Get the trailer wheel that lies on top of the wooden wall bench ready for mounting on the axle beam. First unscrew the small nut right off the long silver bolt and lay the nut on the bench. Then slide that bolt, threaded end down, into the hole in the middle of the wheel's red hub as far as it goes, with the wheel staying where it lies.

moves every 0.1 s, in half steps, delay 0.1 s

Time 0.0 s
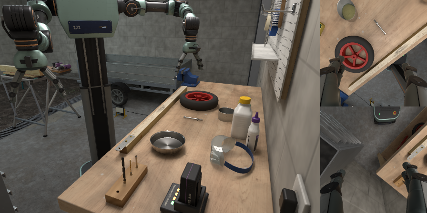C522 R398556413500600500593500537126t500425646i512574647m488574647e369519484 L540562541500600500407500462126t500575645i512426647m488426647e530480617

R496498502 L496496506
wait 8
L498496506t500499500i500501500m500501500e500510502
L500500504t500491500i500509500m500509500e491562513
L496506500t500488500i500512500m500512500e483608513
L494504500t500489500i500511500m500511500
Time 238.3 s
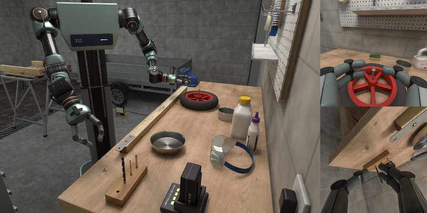C522 R439598411556569455579470553021t500480645i512519646m488518647e371560509 L547587568599509486486499401032t500525629i512476630m488476631e479550649

hold
hold
hold
hold
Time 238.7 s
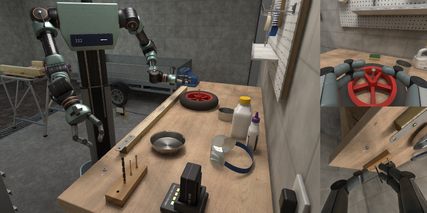C522 R439598411556569455579470553021t500480645i512519646m488518647e371560509 L547587568599509486486499401032t500525629i512476630m488476631e479550649

done
